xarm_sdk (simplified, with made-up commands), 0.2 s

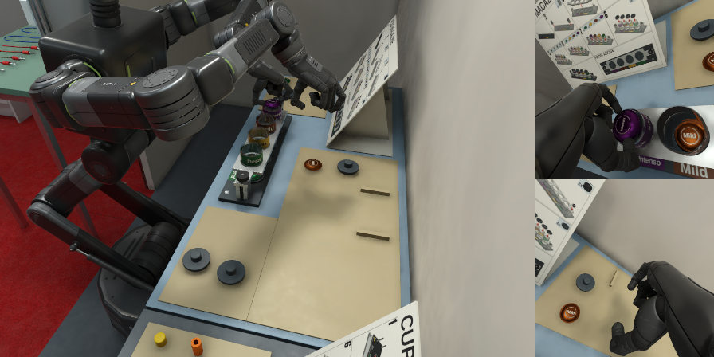R 547 -15 201, 0 0 -100, 100 0 0, 35, tips 15 12 111, 15 81 112, 6 44 74, -10 40 66, -21 39 60. L 394 164 97, 0 0 -100, -86 -51 0, 26, tips 16 -19 107, 16 -75 107, 7 -45 63, -10 -43 56, -22 -42 51. Base. Camera 630 -805 660, -19 74 -65, 97 25 0
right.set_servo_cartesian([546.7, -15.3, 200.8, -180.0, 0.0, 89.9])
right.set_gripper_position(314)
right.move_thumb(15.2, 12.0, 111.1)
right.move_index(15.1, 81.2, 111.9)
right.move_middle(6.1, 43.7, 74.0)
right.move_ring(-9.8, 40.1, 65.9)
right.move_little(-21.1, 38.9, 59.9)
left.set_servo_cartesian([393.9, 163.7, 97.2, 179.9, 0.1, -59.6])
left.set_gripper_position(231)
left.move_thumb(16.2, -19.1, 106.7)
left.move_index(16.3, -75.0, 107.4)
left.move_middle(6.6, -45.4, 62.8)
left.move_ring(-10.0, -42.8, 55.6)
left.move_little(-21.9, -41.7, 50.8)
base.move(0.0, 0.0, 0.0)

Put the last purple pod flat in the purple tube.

right.set_servo_cartesian([546.8, -15.1, 200.6, -180.0, 0.0, 89.9])
right.set_gripper_position(312)
right.move_thumb(15.1, 11.9, 111.1)
right.move_index(15.2, 81.0, 111.7)
right.move_middle(6.1, 43.5, 73.6)
right.move_ring(-9.8, 39.7, 65.3)
right.move_little(-21.7, 39.6, 59.3)
left.set_servo_cartesian([394.1, 163.8, 97.3, 179.9, 0.1, -59.6])
left.set_gripper_position(242)
left.move_thumb(16.2, -17.6, 106.7)
left.move_index(16.5, -76.0, 107.3)
left.move_middle(6.5, -45.4, 62.7)
left.move_ring(-10.1, -43.0, 55.3)
left.move_little(-21.2, -41.7, 51.7)
